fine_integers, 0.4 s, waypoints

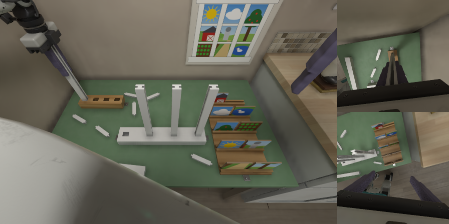R 406 -171 1165, 0 0 -100, 0 -100 0, 128. L 423 628 957, 0 0 -100, 92 40 0, 19. Base. Head 24 53. Camera 138 30 1340, 55 24 -80, 41 -91 0
40588,-17149,116531,31414,-17,-12,12800,42312,62811,95738,17206,26227,2,1942,0,0,0,4191,9258

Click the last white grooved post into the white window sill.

40574,-17172,116534,31417,-18,-8,12800,41858,61249,100180,17206,26261,16,2,-24,0,-2,4187,9255
